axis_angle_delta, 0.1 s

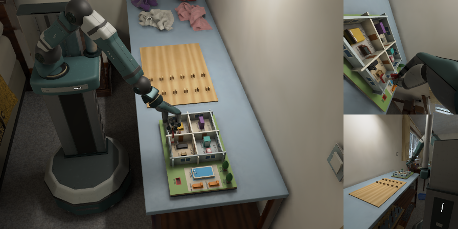R 426 510 161, 53 0 -85, 0 100 0, 0, tips 16 38 125, 16 55 126, 6 43 68. Base. Camera 1330 381 1214, -69 9 -72, 13 99 0

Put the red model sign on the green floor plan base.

position: 0.2 0.0 -0.1; rotation: -0.40 0.59 -0.70 0.2; thumb: 0.1 0.5 -0.1; index: 0.1 -0.5 -0.1; middle: 0.0 0.0 0.1
base: 3.2 0.0 0.0
